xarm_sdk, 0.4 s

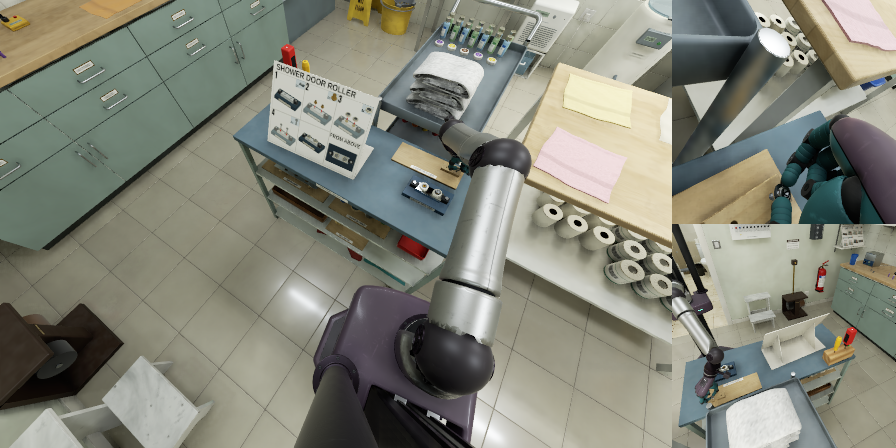R 748 -24 811, 0 0 -100, 39 -92 0, 3, tips 17 33 106, 18 58 108, 6 43 69, -9 40 61, -20 39 56. Base. Camera 1 178 1581, 40 17 -90, 39 -92 0
arm.set_servo_cartesian([747.6, -24.1, 810.8, -180.0, 0.0, 22.7])
arm.set_gripper_position(26)
arm.move_thumb(17.4, 32.9, 106.3)
arm.move_index(18.3, 58.2, 107.6)
arm.move_middle(6.4, 43.4, 69.1)
arm.move_ring(-9.4, 39.7, 61.3)
arm.move_little(-20.4, 38.8, 55.6)
base.move(0.0, 0.0, 0.0)

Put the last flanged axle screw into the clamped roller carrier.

arm.set_servo_cartesian([722.1, -4.3, 844.4, -180.0, 0.0, 23.8])
arm.set_gripper_position(2)
arm.move_thumb(17.9, 36.9, 104.6)
arm.move_index(19.4, 54.1, 106.4)
arm.move_middle(6.4, 44.5, 65.3)
arm.move_ring(-10.4, 40.6, 57.9)
arm.move_little(-20.4, 39.8, 53.6)
